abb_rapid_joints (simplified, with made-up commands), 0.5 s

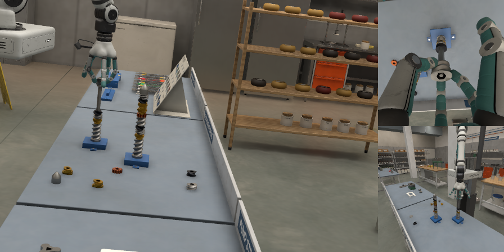R joints -51 26 127 0 28 11, 316 322 267, 0 0 -100, 77 63 0, 30, tips 0 -22 147, 89 -29 145, 14 19 147, -14 19 146, -95 -31 143. Torso joints 893. Base. Camera 823 -1738 677, -7 97 -25, 99 10 13
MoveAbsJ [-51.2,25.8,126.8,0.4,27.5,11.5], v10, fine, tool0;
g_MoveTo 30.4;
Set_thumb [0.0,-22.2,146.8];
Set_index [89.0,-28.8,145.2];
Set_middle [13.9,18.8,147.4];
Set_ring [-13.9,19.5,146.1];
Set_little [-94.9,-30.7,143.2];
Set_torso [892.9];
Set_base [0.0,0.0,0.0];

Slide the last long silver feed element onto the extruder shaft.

MoveAbsJ [-43.8,25.8,130.1,31.6,23.6,-24.6], v300, fine, tool0;
g_MoveTo 15.7;
Set_thumb [0.0,-13.0,142.9];
Set_index [88.8,-28.9,145.3];
Set_middle [7.0,9.8,142.5];
Set_ring [-9.2,13.7,143.0];
Set_little [-100.2,-32.4,139.3];
Set_base [0.0,0.1,0.0];
